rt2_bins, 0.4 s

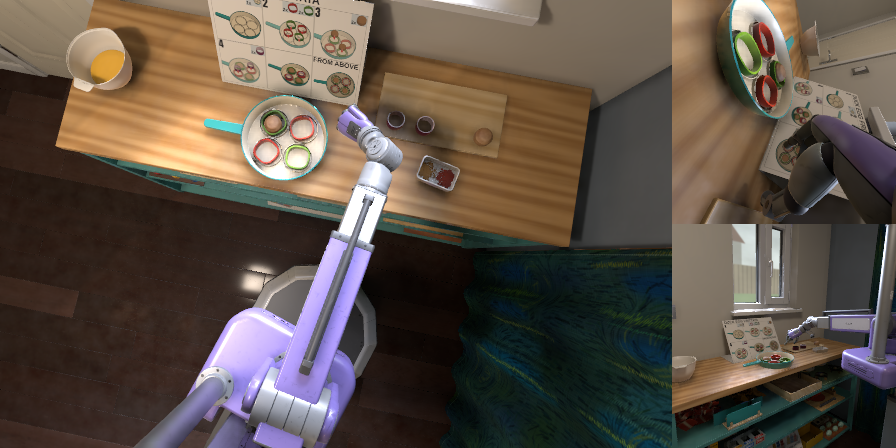R 717 190 91, 60 3 -80, -6 100 -1, 40, tips 15 7 122, 15 88 122, 6 36 87, -8 31 78, -18 32 70. Base. Camera 364 61 1105, 7 4 -100, 47 -88 0

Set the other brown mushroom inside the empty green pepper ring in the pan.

0 159 57 128 128 121 121 145 128 128 128 128 128 128 128 128 128 128 128 128 128 128 128 128 128 128
